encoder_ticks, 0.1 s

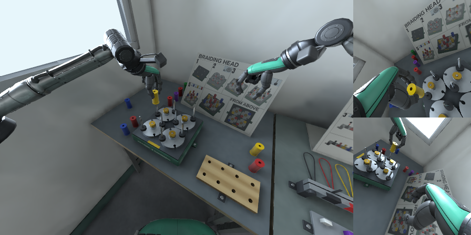R joints 91 68 -67 100 99 -70 -14, 537 -259 220, -1 0 -100, 70 71 -1, 37, tips 15 21 124, 24 73 125, 6 73 125, -10 40 66, -21 39 59. L joints 89 43 -69 102 63 -76 39, 575 101 193, 0 0 -100, -95 32 0, 23, tips 15 -28 124, 24 -66 125, 6 -67 125, -10 -43 56, -22 -41 51. Torso joints 218. Base. Head 1 36. Camera 155 1 469, 71 1 -71, 2 -100 0
3081,2821,1288,3184,3169,1248,1885,37,15,21,124,24,73,125,6,73,125,-10,40,66,-21,39,59,3062,2536,1260,3210,2765,1182,2488,23,15,-28,124,24,-66,125,6,-67,125,-10,-43,56,-22,-41,51,218,0,0,2048,2059,2457

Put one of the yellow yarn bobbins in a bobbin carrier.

3081,2821,1288,3184,3169,1248,1885,37,15,21,124,24,73,125,6,73,125,-10,40,65,-21,39,59,3056,2537,1258,3212,2760,1188,2490,8,15,-39,122,23,-61,124,6,-60,123,-10,-43,55,-21,-41,51,218,0,0,2048,2061,2458
